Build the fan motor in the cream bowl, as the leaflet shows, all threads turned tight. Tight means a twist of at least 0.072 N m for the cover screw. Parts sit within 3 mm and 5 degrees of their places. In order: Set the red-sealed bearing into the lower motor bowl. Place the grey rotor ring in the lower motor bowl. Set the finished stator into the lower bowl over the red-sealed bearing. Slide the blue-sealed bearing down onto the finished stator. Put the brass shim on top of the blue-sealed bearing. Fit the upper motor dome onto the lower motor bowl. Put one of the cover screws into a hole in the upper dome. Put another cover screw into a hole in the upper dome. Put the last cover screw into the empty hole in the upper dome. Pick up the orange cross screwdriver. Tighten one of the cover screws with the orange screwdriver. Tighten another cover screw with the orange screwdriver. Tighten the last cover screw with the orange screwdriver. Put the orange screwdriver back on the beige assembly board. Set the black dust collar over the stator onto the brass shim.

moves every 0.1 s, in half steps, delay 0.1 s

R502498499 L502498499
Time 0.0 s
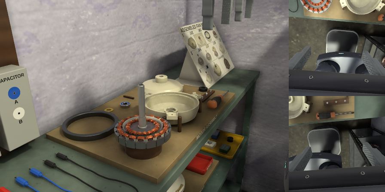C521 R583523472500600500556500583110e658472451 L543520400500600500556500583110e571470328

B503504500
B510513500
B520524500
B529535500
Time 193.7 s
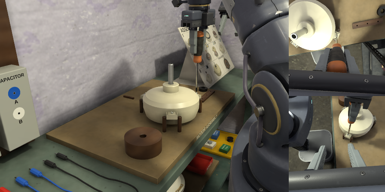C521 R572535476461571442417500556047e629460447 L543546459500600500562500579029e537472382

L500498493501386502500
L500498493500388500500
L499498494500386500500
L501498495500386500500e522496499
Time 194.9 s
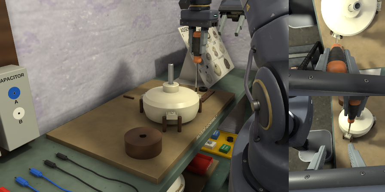C521 R572535476461571442417500556047e629460447 L543547457500600500430500571029e546469381

L500506496
L500510496500502500500
L501508497500516500500
L499504498500534500500
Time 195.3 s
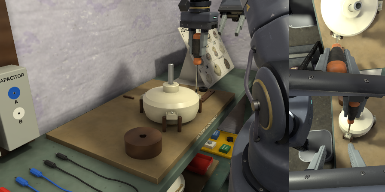C521 R572535476461571442417499556047e629460447 L543548457500600500433500574029e546469381

L499504498500566500500
L498504501500596500500
L500504500500610500500
L500504500500614500500
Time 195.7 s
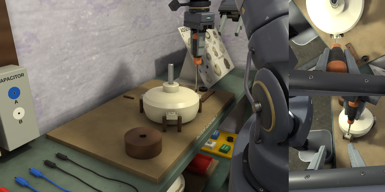C521 R572535476461571442417500556047e629460447 L543548458500600500488500599029e541471381

L501504502500616500500
L501504502500614500500
L503504501500614500500
L504504500500612500500
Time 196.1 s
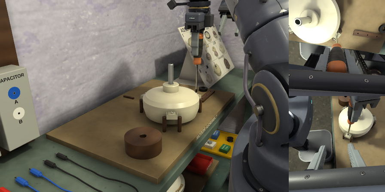C521 R572535476461571442417499556047e629460447 L543548459500600500565500576029e535473382

L504504500500616500500
L503504498502614499500
L505504497502616499500
L505504497500612500500e470518504
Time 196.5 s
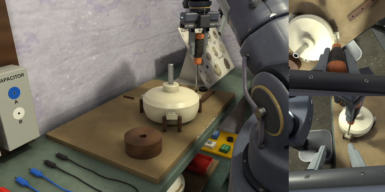C521 R572535476461571442417499556047e629460447 L544548459500600500600500502029e530475383

L505504497500614500500
L504504495500616500500
L503504494502616499500
L503506494501616497500
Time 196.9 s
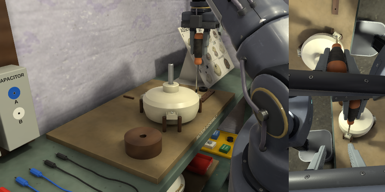C521 R572535476461571442417499556047e629460447 L545548458499600500569501428029e525478383

L503506494499616498500
L503506494500614500500
L502506492500612500500
L500506493499614498500
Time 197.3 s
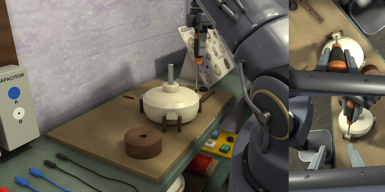C521 R572535476461571442417499556047e629460447 L545548458499600500494500400029e521481383

L499506494499616498500e471526505
L499504494499608498500
L499498494499568498500
L501492495
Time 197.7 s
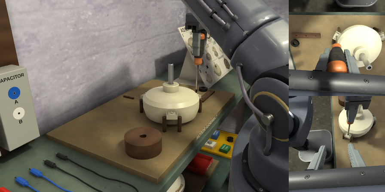C521 R572535476461571442417500556047e629460447 L544548457500600500431500428029e516484384

L502490496500490500500
L502492496500466500500
L502494499500434500500
L503496501500404500500
